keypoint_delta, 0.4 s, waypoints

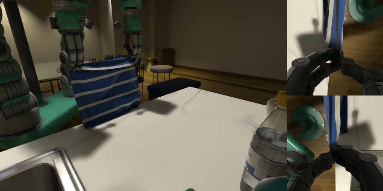R -233 70 520, 1 100 0, 67 -1 -74, 0, tips 0 -2 146, 12 0 145, -12 7 147. L -49 70 688, 0 100 -1, -67 1 74, 0, tips 0 6 144, 12 -4 147, -12 3 143. Camera 1211, -1 35 94, 100 2 0

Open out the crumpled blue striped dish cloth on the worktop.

R476496531497501501497501501t500525484i500486492m500479489 L477497530500500502500500502t500480488i500520489m500511493
